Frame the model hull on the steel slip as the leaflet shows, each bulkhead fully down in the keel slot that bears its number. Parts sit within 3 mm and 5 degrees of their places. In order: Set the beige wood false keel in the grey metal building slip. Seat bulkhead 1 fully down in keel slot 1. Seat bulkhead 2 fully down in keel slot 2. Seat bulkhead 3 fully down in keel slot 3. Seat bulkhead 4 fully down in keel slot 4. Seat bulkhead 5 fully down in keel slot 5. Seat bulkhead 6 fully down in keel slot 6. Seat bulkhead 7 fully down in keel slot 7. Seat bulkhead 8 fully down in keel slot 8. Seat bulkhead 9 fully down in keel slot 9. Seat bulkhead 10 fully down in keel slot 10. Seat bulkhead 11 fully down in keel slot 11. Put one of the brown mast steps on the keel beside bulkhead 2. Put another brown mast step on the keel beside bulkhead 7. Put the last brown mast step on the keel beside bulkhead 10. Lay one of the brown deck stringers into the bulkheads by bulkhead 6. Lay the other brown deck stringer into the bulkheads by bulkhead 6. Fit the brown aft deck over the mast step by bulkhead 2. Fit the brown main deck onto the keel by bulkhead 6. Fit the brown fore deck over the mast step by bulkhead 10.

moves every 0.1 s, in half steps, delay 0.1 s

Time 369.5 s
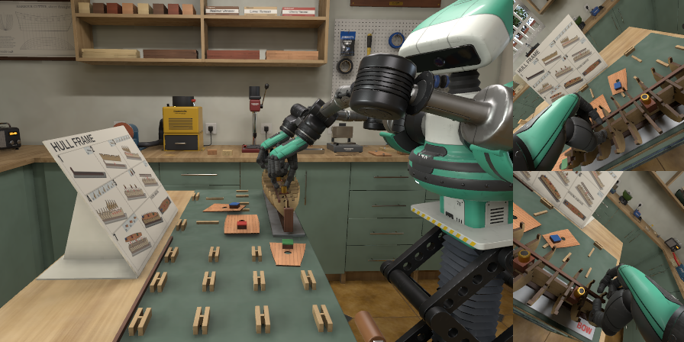C512 R513562550503600500400503496004t518533606i519560608m506544567r490542559l478541554e613517587 L519560489500600500600500504004t515467624i515438626m506457574r490460565l479461559e554497405

R509514499m500499504r500500502
R503516501m500499504
R500514500m500500502r500500502l500500502 Li500501499
R500508500r500500502
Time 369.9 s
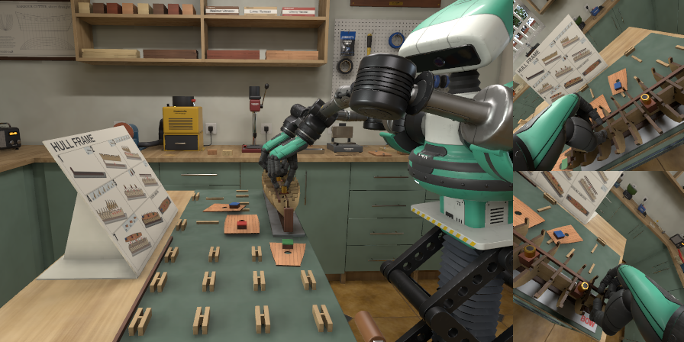C512 R515564550507600500400507496003t518534606i518561608m506543573r490541562l479539558e613517587 L519560489500600500600500504004t515467624i515439626m506457574r490460565l479461559e554497405

Rm500500501r500500502
Rr500500502
hold
Rr500499501
Ri500501500
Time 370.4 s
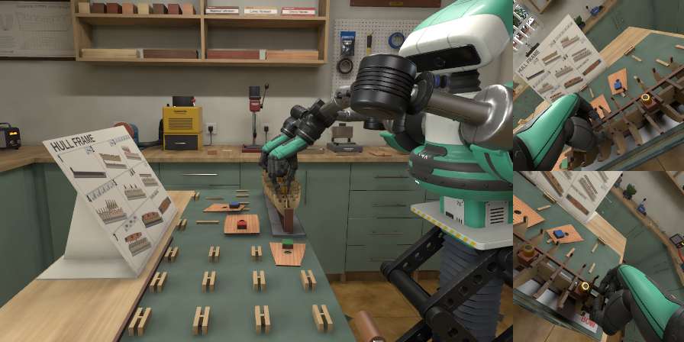C512 R515564550507600500400507496003t518534606i518560607m507543574r490540566l478539560e613517587 L519560489500600500600500504003t515467624i516440625m506457574r490460565l479461559e554497405

hold
Ri500501501
hold
Rt500499500 Lt500501500i500500501
R499494498i500501501 L499492496
R498484494 L496482491502500499500
R488470479 L483470473
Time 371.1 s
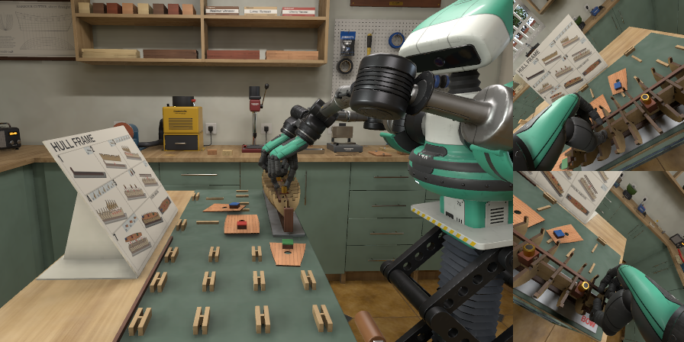C512 R515564550507600500400507496004t518533606i518561608m506543574r490540566l478539560e613517587 L519559488501600500600499504004t515467624i516439626m506457574r490460565l479461559e554497404

R478462462 L472464453503500501500
R461470437499500503500 L458470429504500502500i500500499r500500501l500500501
R450484418 L448484412504500502500e511494422
R443496403499500503500 L442500402504500502500
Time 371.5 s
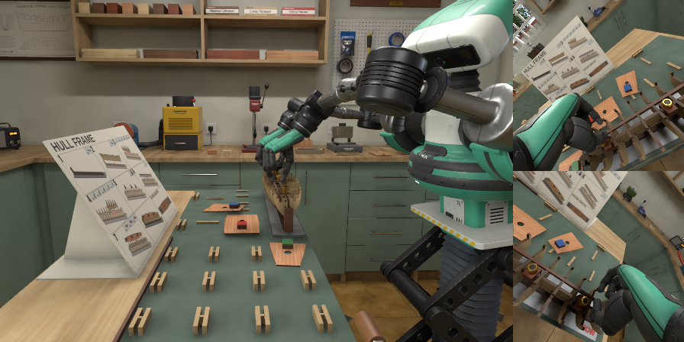C512 R511558544507600500400507496004t518533606i518562608m506543574r490540566l478539560e606516587 L514554481500600501600500504004t515468624i516440626m506457574r490460566l478461559e555495396

R440502400e397482474 L440508400504500502500
R440508400501500504500e400480465 L440516400504500502500
R440510400e403480458 L442518402504498502500
R442516402501500504500 L443518401504498502500
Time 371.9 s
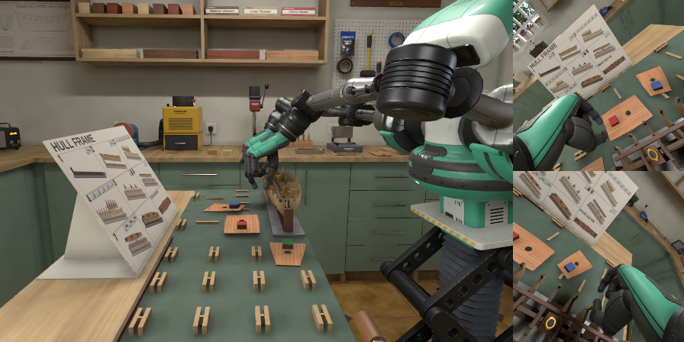C512 R499558524505600500400505496004t518533606i518562608m506543574r490540566l478539560e586513581 L502555461499600504600501504004t515467624i516440625m506457574r490460566l478461560e558497379

R442520402499502506500 L443518401504500502500
R442522402 L440516400505500504500e526520443
R442524402499500506500 L440518400e525520451
R443524403 L442516399503500505500e524520457
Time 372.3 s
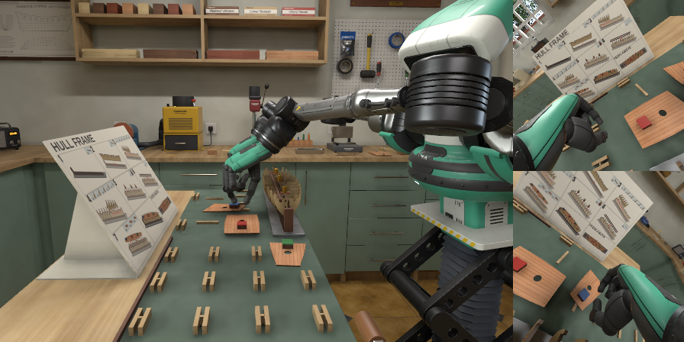C512 R487562504503600500400503497005t518533606i518562608m506543574r490540566l478539560e568511570 L491559442497600507600502504004t515467624i516440625m506457574r490460566l478461560e563502367

R443526403501500504500 L443518401505500504500e521518464
R441524405501500504500 L443516401505498504500
R440524403499500506500 L442516402504498502500
R440524403499500506500 L442518402504500502500
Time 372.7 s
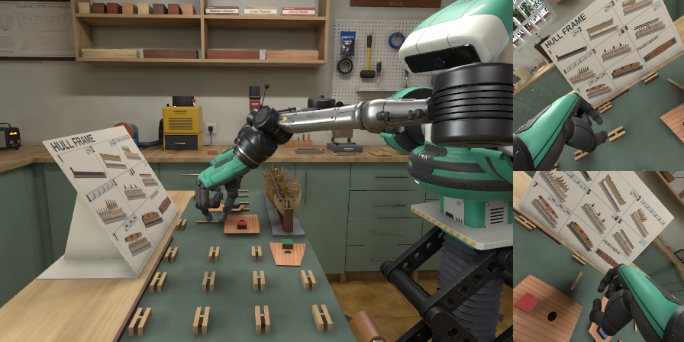C512 R474568482501600500400501496005t518533606i518562608m506543574r490540566l478539560e550512549 L477563420495599511600505505004t515467624i516440625m506457574r490460566l478461560e568507358

R443524403e454510395 L442518402505500504500
R441526405501500504500 L443516401
R441524405499502506500 L443514401503498505500
R443526403499502506500 L444518402503500505500
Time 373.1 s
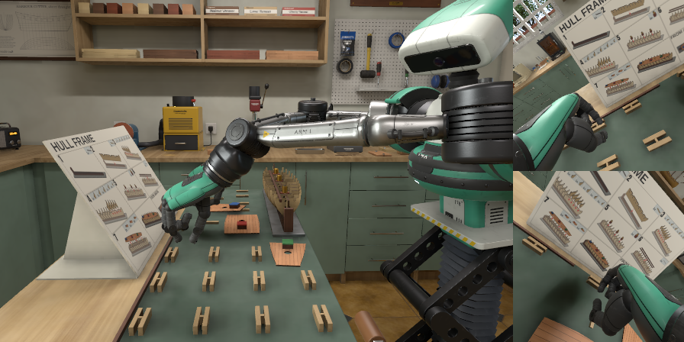C512 R464572465499600500400499496005t518533606i518562608m506544574r490540566l478539560e544514533 L467566403494599513600505505004t515467624i516440625m506457574r490460566l478461560e569510356

R443526408499500506500 L445518407503500505500
R451528422 L454520420502500503500
R461528440501500504500 L464522437502498503500
R476524465 L479520463
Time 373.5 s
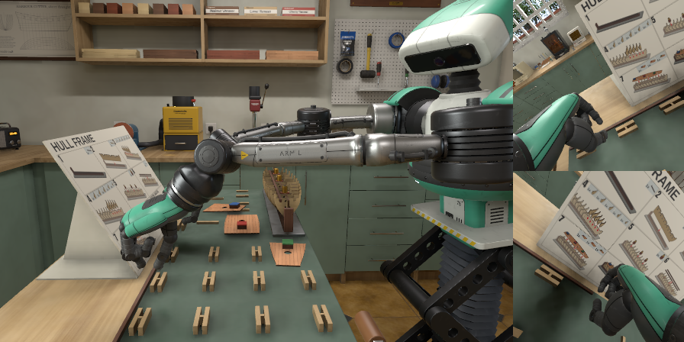C512 R453577447497600500400497496005t518533606i518562608m506544574r490540566l478539560e541520507 L456570385492598516600507505004t515467624i516440625m506457574r490460566l478461560e567516359

R490518485 L490514482
R494508499 L498506497
hold
hold
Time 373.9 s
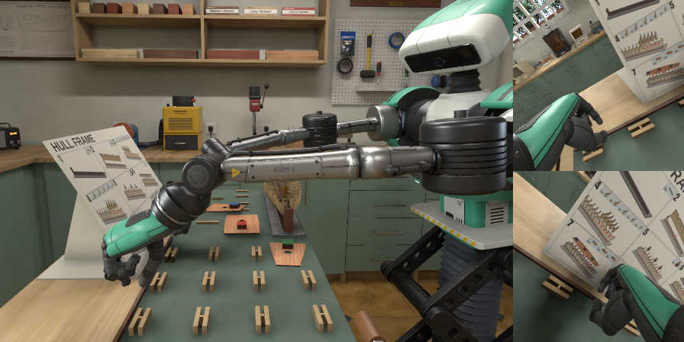C512 R450581442496600500400496497005t518533606i518562608m506544574r490540566l478539560e544523495 L453573379491598517600508506004t515467624i516440625m506457574r490460566l478461560e565519361

L500500500
hold
R501500502
hold
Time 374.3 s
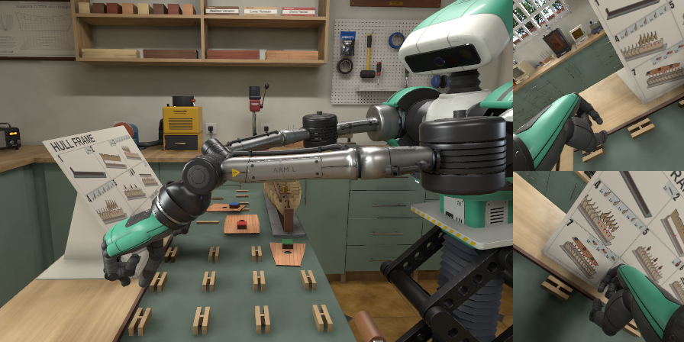C512 R450581442496600500400496497005t518533606i518562608m506544574r490540566l478539560e544523495 L453573379491598516599508506004t515467624i516440625m506457574r490460566l478461560e565519361

hold
hold
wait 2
L501498502
hold
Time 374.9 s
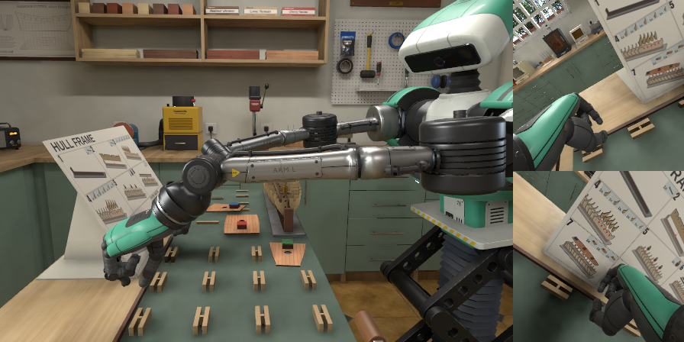C512 R450581442496600500400496497005t518533606i518562608m506544574r490540566l478539560e544523496 L453573379491598516599508506004t515467624i516440625m506457574r490460566l478461560e565519361

hold
hold
R500504500 L500504500500502500500
R500510500 L501508502
R500520500 L499518503501502502500
